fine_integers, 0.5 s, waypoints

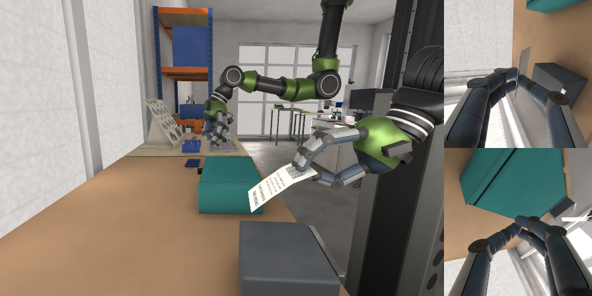R 526 -229 145, 28 61 -75, -50 75 42, 0, tips 0 -4 144, 12 4 146, -12 5 146. L 513 138 165, 84 -41 -35, -31 15 -94, 0, tips 0 6 144, 12 -7 146, -12 -7 146. Base. Camera 769 383 271, -39 -89 -22, -92 40 1
52625,-22907,14469,-5781,25246,7835,0,0,-379,14401,1151,427,14596,-1152,469,14596,51342,13816,16479,-11539,18443,-12798,0,0,578,14450,1151,-688,14630,-1152,-717,14643,0,0,0

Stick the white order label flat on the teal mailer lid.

52632,-22857,14524,-5780,25250,7840,0,0,-300,14347,1152,353,14618,-1152,451,14547,49773,305,16479,-11415,18495,-12897,0,0,-167,14032,1151,51,14266,-1151,166,14249,51,14,4
